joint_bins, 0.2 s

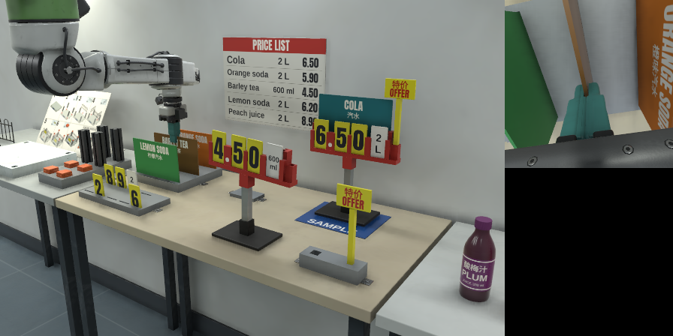R joints -5 84 -96 39 -89 81 -51, 906 318 969, 0 0 -100, 100 9 0, 3. Torso joints 487. Base. Camera -177 -1060 1389, 70 65 -30, 67 -74 -2

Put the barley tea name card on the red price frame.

131 134 130 134 130 134 131 0 128 128 128 128
